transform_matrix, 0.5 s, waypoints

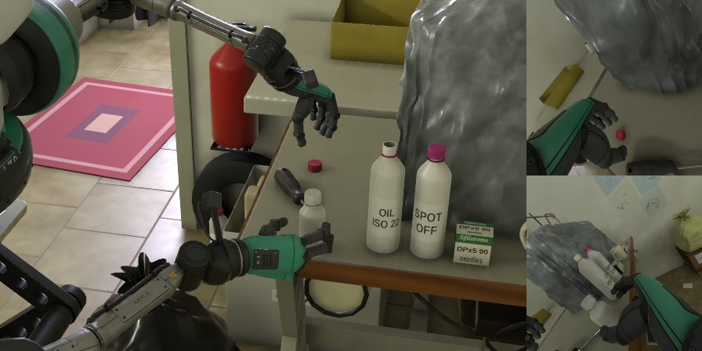R 514 227 70, 19 96 -19, 98 -20 2, 59, tips 14 10 124, 23 84 125, 6 84 126, -10 40 64, -21 38 58. L 485 492 102, 0 0 -100, -63 -77 -1, 46, tips 15 -17 124, 21 -77 125, 4 -78 125, -13 -78 122, -27 -80 109. Camera 723 -959 872, -20 84 -50, 98 22 -1
right matrix: 0.023 0.981 0.195 0.514 0.190 -0.196 0.962 0.227 0.981 0.015 -0.191 0.070; gripper: 0.059; thumb: 0.014 0.010 0.124; index: 0.023 0.084 0.125; middle: 0.006 0.084 0.126; ring: -0.010 0.040 0.064; little: -0.021 0.038 0.058
left matrix: 0.773 -0.634 0.004 0.485 -0.634 -0.773 0.004 0.492 0.000 -0.005 -1.000 0.102; gripper: 0.046; thumb: 0.015 -0.017 0.124; index: 0.021 -0.077 0.125; middle: 0.004 -0.078 0.125; ring: -0.013 -0.078 0.122; little: -0.027 -0.080 0.109

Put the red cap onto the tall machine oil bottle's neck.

right matrix: 0.081 0.942 0.326 0.569 0.251 -0.336 0.908 0.209 0.965 0.009 -0.264 0.120; thumb: 0.015 0.009 0.124; ring: -0.010 0.041 0.065; little: -0.021 0.039 0.059
left matrix: 0.761 -0.648 0.001 0.477 -0.648 -0.761 0.007 0.540 -0.004 -0.006 -1.000 0.048; index: 0.021 -0.078 0.125
